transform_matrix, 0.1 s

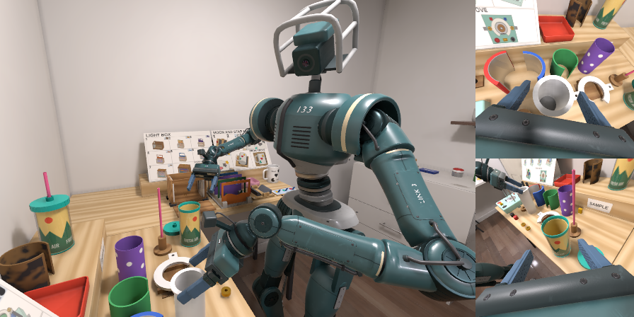R 341 -270 181, 53 66 -53, 78 -63 -1, 88. L 501 163 156, 66 -35 -67, -47 -88 0, 92. Base. Camera 599 570 517, -44 -87 -23, -89 45 2
right matrix: 0.338 0.780 0.527 0.341 0.411 -0.626 0.662 -0.270 0.847 -0.007 -0.532 0.181; gripper: 0.088
left matrix: 0.591 -0.466 0.659 0.501 -0.308 -0.885 -0.350 0.163 0.746 0.004 -0.666 0.156; gripper: 0.092
base: 0.000 0.000 0.000

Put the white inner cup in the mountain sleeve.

left matrix: 0.592 -0.465 0.659 0.501 -0.307 -0.885 -0.349 0.163 0.745 0.004 -0.667 0.156; gripper: 0.089
